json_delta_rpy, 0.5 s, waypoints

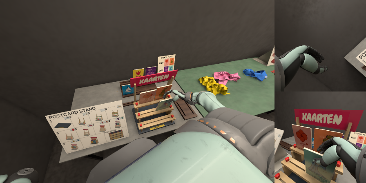R 261 -368 252, 25 65 -72, 97 -16 19, 22, tips 12 22 104, 18 57 105, 3 54 106. L 402 423 441, 49 -14 -86, -83 23 -51, 20, tips 12 -23 105, 20 -56 106, 5 -56 106. Base. Head -30 50. Camera 61 -39 739, 55 -32 -77, -50 -87 0

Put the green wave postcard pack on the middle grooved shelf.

{"right": {"position": {"x": -1.5, "y": 0.7, "z": 0.7}, "grip": 0.28, "thumb": {"thumb_x": 0.5, "thumb_y": 1.8, "thumb_z": 0.0}, "index": {"index_x": 1.0, "index_y": -1.9, "index_z": 0.0}, "middle": {"middle_x": 1.0, "middle_y": 0.1, "middle_z": -1.0}}, "left": {"position": {"x": 0.0, "y": 0.2, "z": -0.1}, "thumb": {"thumb_x": -0.2, "thumb_y": 0.0, "thumb_z": 0.0}, "index": {"index_x": -0.3, "index_y": -0.5, "index_z": 0.2}}, "base": {"forward": 0.0, "left": 0.1, "turn_left": 0.0}}
